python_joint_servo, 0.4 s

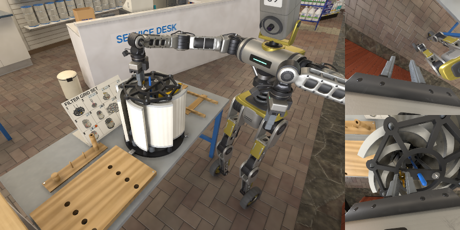R joints 95 31 -75 45 -99 105 -113, 591 -318 379, 1 0 -100, -82 -58 -1, 17. L joints 113 64 -92 124 -71 100 12, 337 242 392, 0 0 -100, -77 -64 0, 39. Torso joints 486. Base. Camera 945 510 887, -42 -65 -63, -83 55 0
right.servo_j([1.653, 0.546, -1.313, 0.778, -1.737, 1.824, -1.964])
right.gripper.move(0.017)
left.servo_j([1.973, 1.120, -1.610, 2.172, -1.243, 1.738, 0.201])
left.gripper.move(0.039)
torso.move(0.486)
base.move(0.000, 0.000, 0.000)

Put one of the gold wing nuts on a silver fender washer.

right.servo_j([1.642, 0.562, -1.311, 0.831, -1.729, 1.832, -1.927])
right.gripper.move(0.000)
